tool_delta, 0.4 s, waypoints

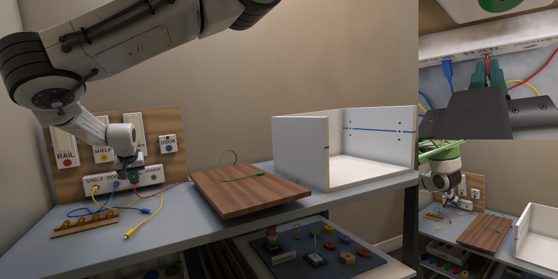R -316 235 755, -16 82 55, 96 0 28, 11. Base. Camera 305, -1 14 99, 100 10 0

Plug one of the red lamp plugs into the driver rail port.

R513500510500500500489 B500500500
